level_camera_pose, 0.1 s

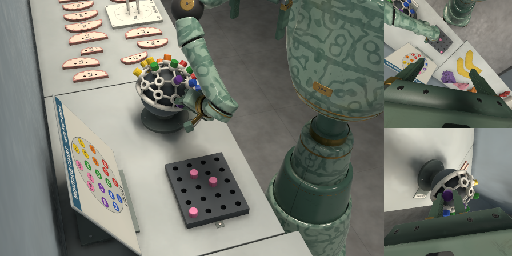R -10 984 1150, -53 53 66, -73 -69 -4, 23. L 150 547 910, 0 100 0, 74 0 -67, 110. Base. Camera 1959, 1 69 73, 100 -2 0
R497746537447553566427431496023 L537637478500600500574500433110 B500500500

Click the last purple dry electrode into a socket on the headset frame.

R497746538447553566427431496012 L538637478
